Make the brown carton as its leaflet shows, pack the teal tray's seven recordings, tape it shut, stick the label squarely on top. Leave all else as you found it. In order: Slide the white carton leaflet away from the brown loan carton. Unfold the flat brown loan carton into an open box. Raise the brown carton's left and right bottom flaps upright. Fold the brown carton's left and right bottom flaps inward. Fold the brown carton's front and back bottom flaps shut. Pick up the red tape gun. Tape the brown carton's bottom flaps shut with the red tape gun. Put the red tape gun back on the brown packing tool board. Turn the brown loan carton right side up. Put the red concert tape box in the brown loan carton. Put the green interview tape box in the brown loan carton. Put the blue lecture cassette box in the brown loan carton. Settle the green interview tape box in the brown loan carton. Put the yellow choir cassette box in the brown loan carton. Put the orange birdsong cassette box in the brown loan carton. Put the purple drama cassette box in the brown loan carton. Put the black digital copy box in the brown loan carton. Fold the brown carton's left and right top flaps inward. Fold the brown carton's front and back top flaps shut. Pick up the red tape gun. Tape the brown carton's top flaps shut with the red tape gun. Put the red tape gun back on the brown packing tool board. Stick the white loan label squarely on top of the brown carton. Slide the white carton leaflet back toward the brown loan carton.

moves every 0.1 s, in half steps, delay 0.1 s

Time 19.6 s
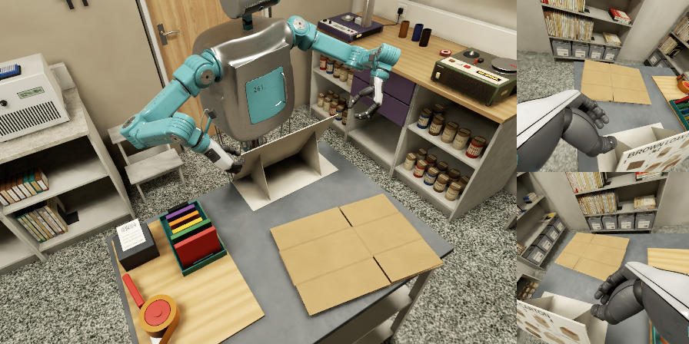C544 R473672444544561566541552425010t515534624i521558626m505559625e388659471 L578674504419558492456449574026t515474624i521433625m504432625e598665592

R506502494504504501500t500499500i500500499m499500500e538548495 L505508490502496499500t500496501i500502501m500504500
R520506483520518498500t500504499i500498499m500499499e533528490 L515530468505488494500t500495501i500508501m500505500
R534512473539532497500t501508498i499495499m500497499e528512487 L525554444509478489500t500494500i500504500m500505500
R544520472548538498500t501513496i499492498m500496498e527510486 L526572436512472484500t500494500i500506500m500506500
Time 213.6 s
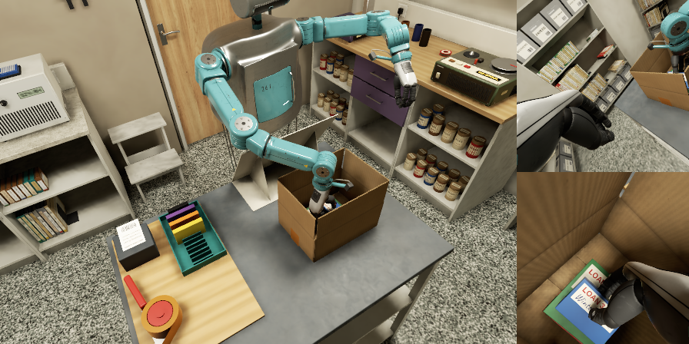C544 R547729432550582529429557459029t515525624i521569626m504570625e478659461 L615663496502600492474509596006t515464624i521443625m504443625e615629595

R489502493t500498500i500504500
R489502493m500504501
Ri500505500
Rm499504501
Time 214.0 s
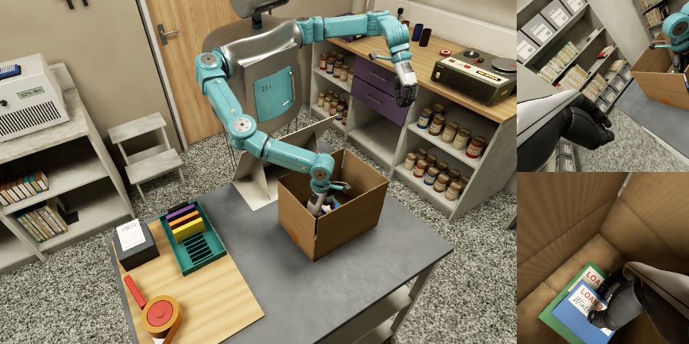C544 R546730431550582529429557459033t515522624i521571625m504570625e477659460 L615663496502600491474509596006t515464624i521443625m504443625e615629595

hold
Ri500504501
R500478500m500504501
R501434502
R504396501i500499500m500501500e484448476
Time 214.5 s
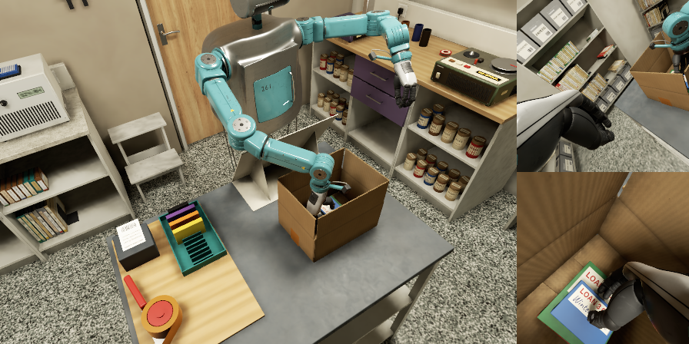C544 R545729431549582529429557459037t515522624i521574625m504573626e476659460 L615663496502600492474509596006t515464624i521443625m504443625e615629595

R505386503i500497500m500498499e489442478
R501386502e490442482
R496388499
R481390491
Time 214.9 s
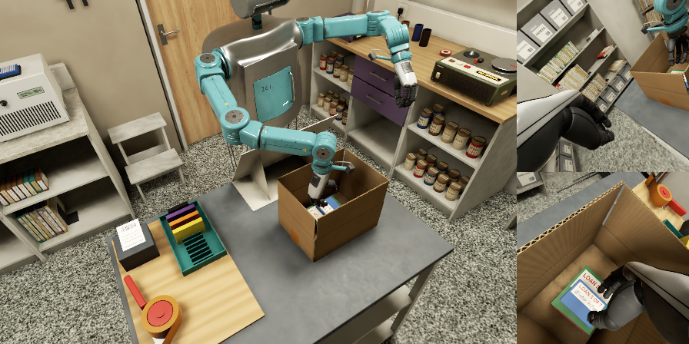C544 R546707431550582528429557459036t515522624i521573626m504573625e473648455 L615663496502600491474509596006t515464624i521443625m504443625e615629595

R466396483
R446410473498494501500t500505500i500495500m500495500
R428430463497486503500t500504499i500496499m500499500
R414450457493480504500t500501500i500497500m500499500
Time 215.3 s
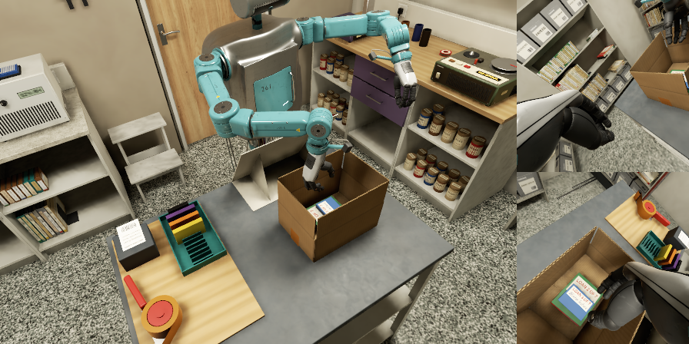C544 R541687429550582528429557458035t515522624i521572626m504572625e466638452 L615663496502600491474509596006t515464624i521443625m504443625e615629595

R406468453490474503500t500501500i500498500m500499500
R401482450489470503500t500506499i500495499m500497499e414484491
R401486450487470504500t500500501i500499500m501500500
R400490453487468504500t500505499i500497499m500498500
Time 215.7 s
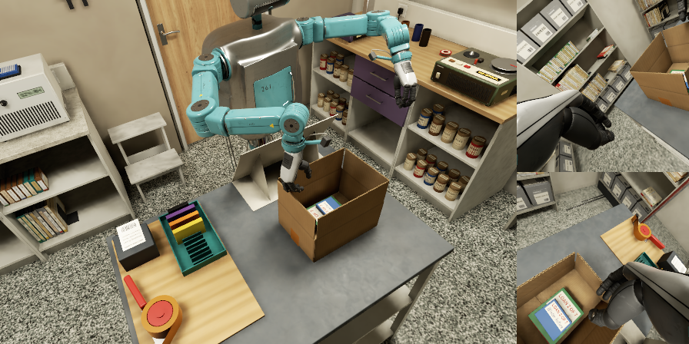C544 R520677419542585531437552442026t515526624i521566625m504569625e450634449 L615663496502600491474509596006t515464624i521443625m504443625e615629595

R397496458485464505500t500498501i500502501m500499501
R397506462483460505500t500499500
R396516469483458505500
R396524475481454506500i500501500
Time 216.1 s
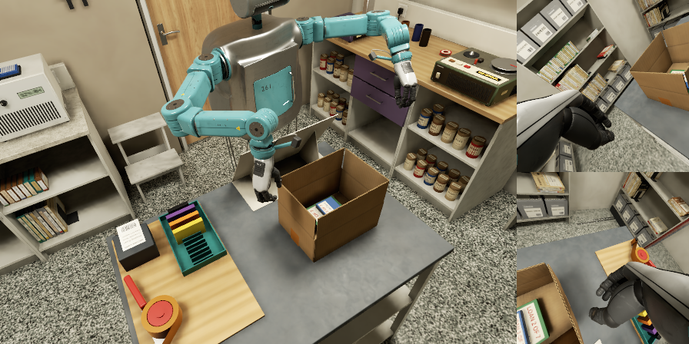C544 R499677410532590530453542423025t515527624i521566626m504567625e432634451 L615663496502600491474509596006t515464624i521443625m504443625e615629595

R396530479478452504500
R395534484478452504500
R395534484479452506500
R397534483479450506500
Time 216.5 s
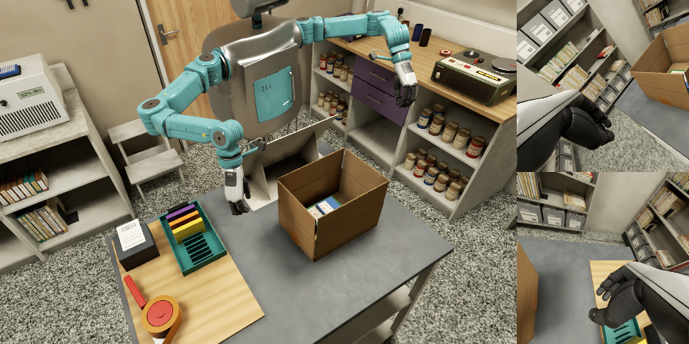C544 R476683405519595525481528406026t515526624i521567626m504567626e411636458 L615663496502600491474509596006t515464624i521443625m504443625e615629595

R397536483479450506500
R395536486479450506500
R396536488479452506500
R400542501480456504500
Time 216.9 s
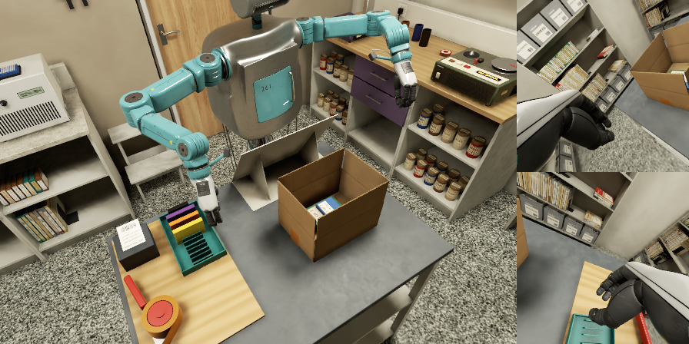C544 R454690402507599515515514402026t515526624i521567626m504567626e394635469 L615663496502600491474509596006t515464624i521443625m504443625e615629595

R409552523484462503500e445488560
R420560547489472503500e452488563
R434562564492480502500e456486563
R442566572494486502500
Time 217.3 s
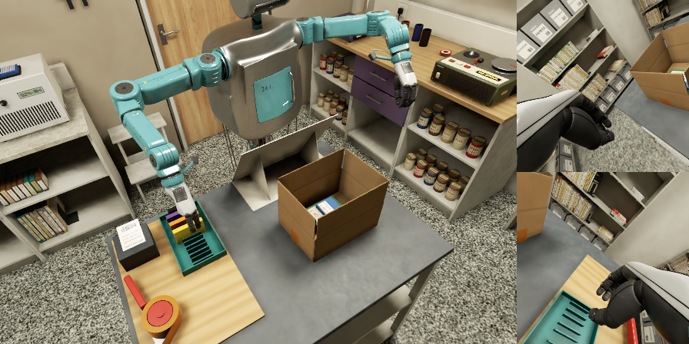C544 R435701405501600504541503409026t515526624i521567626m504567626e383633482 L615663496502600492474509596006t515464624i521443625m504443625e615629595

R445566575494488502500
R458552561496490501500
R480526531
hold
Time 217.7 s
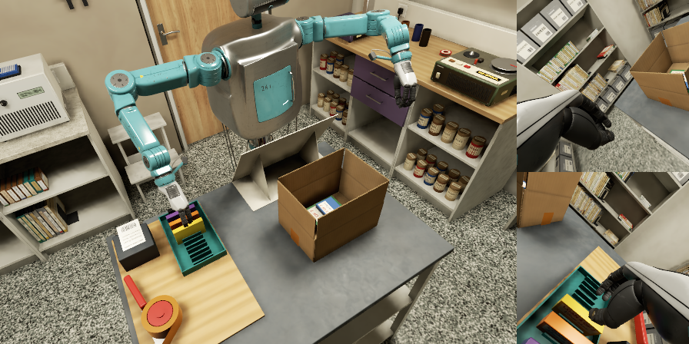C544 R424713420500600500549500413026t515526624i521567626m504567626e377629493 L615663496502600491474509596006t515464624i521443625m504443625e615629595

hold
hold
R500534500
R500566500
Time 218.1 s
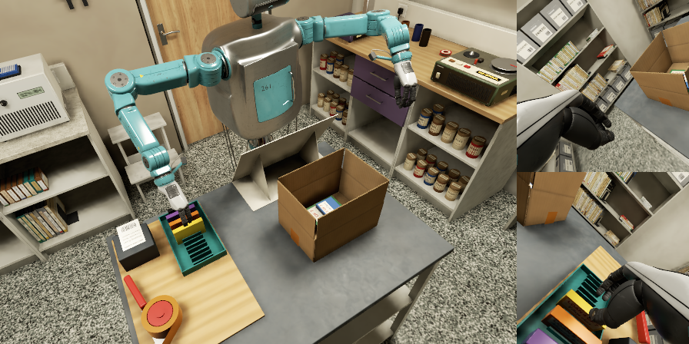C544 R424714421500600500549500413026t515526624i521567626m504567626e377629493 L615663496502600492474509596006t515464624i521443625m504443625e615629595

R500570500
R499552498
R500528500
hold
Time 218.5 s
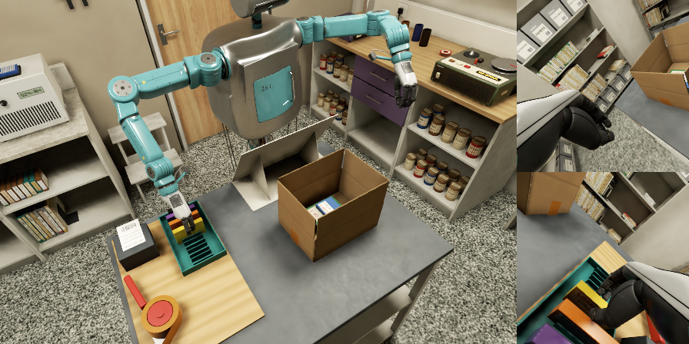C544 R424726420500600500549500413026t515527624i521567626m504567626e380632487 L615663496502600492474509596006t515464624i521443625m504443625e615629595

hold
R496504501t501501501i500496500m500497500
Rt501503501i500494500m500494500
Rt501503501i500494500
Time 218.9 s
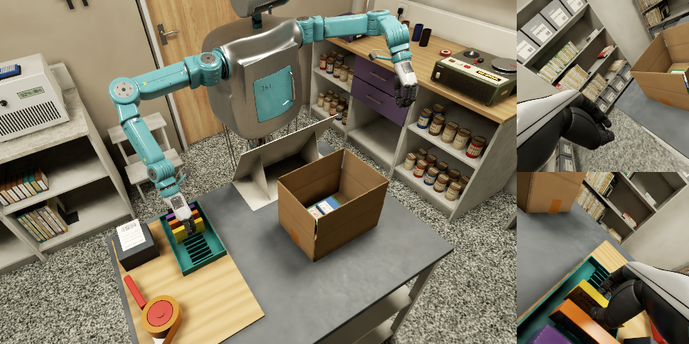C544 R424727420500600500550500413024t515529624i521567626m504567626e381633487 L616663496502600491474509596006t515464624i521443625m504443625e615629595

Rt500504500i500494500m500494500
Rt500501500i500494500m500494500
Rt500504499i500497499m500499499
Rt501511497i500495498m500498498
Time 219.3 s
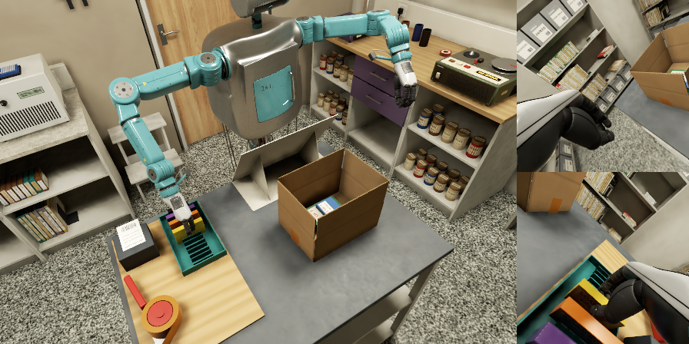C544 R424728421500600500549500413014t515531625i521560626m504560626e381633487 L615663496502600492474509596006t515464624i521443625m504443625e615629595

Rt502517494i499492496m500497497
R500500500t502517494i499490496m500495498
Rt501516495i499489496m500494498
hold
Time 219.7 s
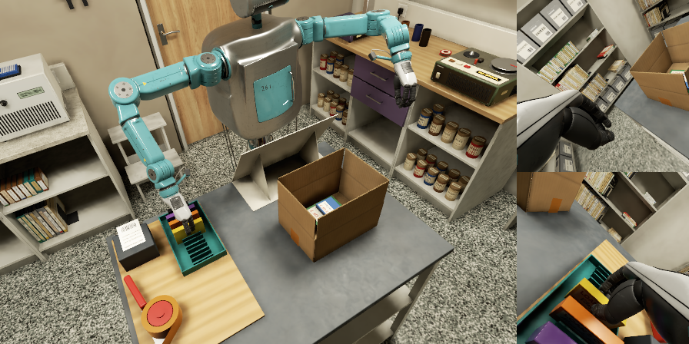C544 R423728421500600500549500413012t516534624i521560625m504561625e381633487 L615663496502600492474509596006t515464624i521443625m504443625e615629595

hold
hold
R501454498e488488522
R504408493502504501500
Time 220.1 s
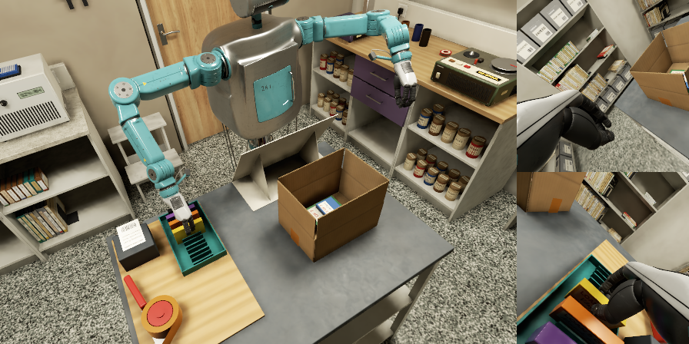C544 R424727421500600500549500413012t515533624i521560625m504561625e381633487 L615663496502600492474509596006t515464624i521443625m504443625e615629595

R517390480509512502500
R528396467516518504500
R534398454520522502500
R536400452520524504500
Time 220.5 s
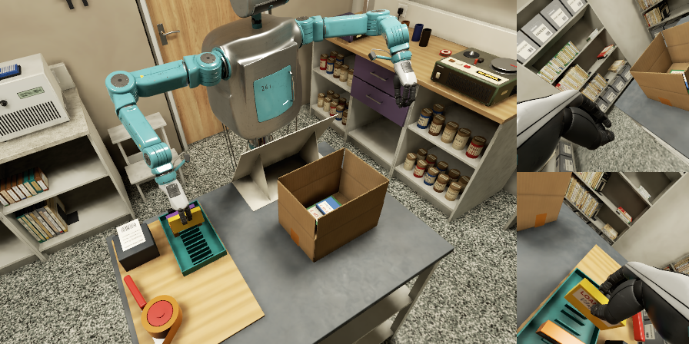C544 R427705416498600507541507409012t515533624i521560625m504561625e379630490 L615663497502600491474509596006t515464624i521443625m504443625e615629595

R541402456518524505500
R550406460518524505500
R568418469519524507500
R585434478519522507500
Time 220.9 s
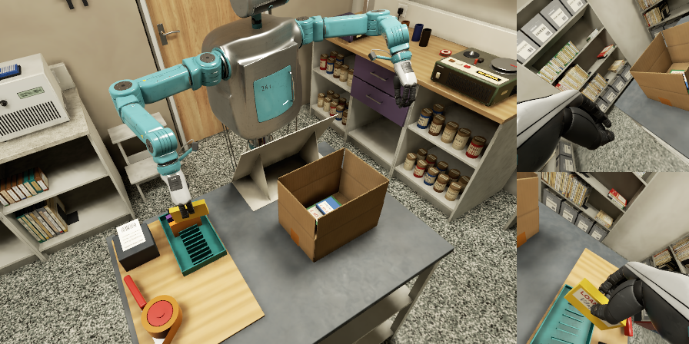C544 R436685407499598521524521405012t515533624i521560625m504561625e385632480 L615663496502600492474509596006t515464624i521443625m504443625e615629595

R602454490517516507500
R608470499515514508500
R614478503513512509500
R614480505513512509500
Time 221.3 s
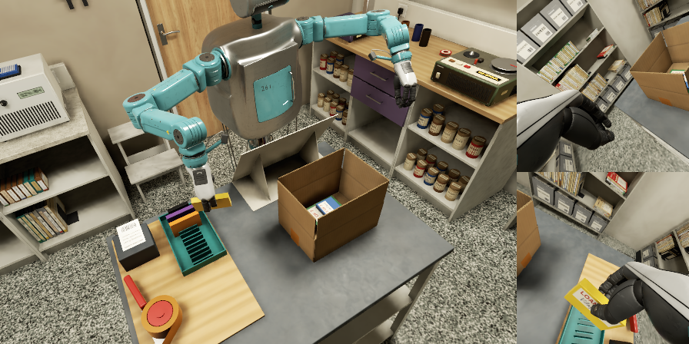C544 R457676406497594533512533406012t515533624i521560625m504561625e401635464 L615663496502600492474509596006t515464624i521443625m504443625e615629595

R614480505513512509500e604492450
R612482506513512509500
R612480504511512507500
R612482506512512507500
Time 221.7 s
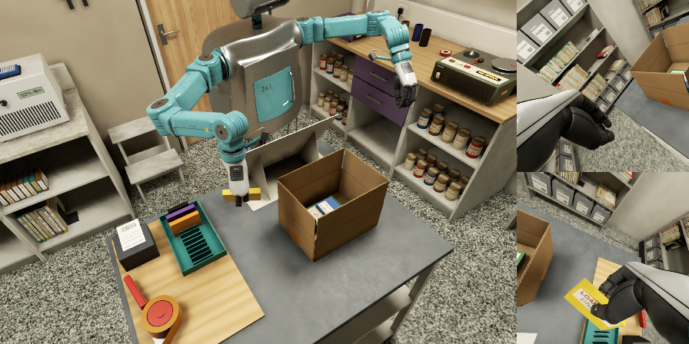C544 R481672407495590542501543410012t515533624i521560625m504561625e423634453 L615663496502600492474509596006t515464624i521443625m504443625e615629595

R612484510512516505500
R612486516509522503500
R607492528506532500500
R600498541503542495500
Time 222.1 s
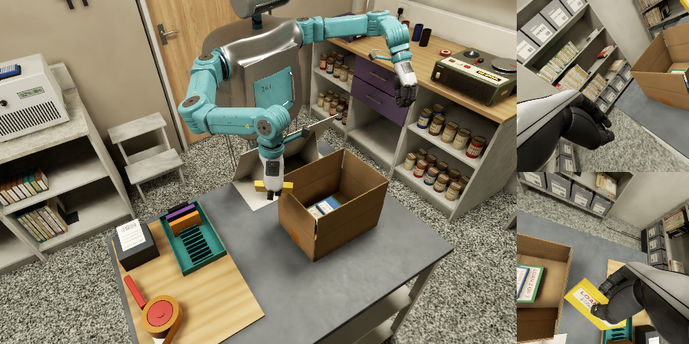C544 R504669410499587550488550414012t515533624i521560625m504561625e448631449 L615663496502600492474509596006t515464624i521443625m504443625e615629595

R594506549502552491500
R590510554501558489500e542506506
R588510557499560490500
R588508557499560490500
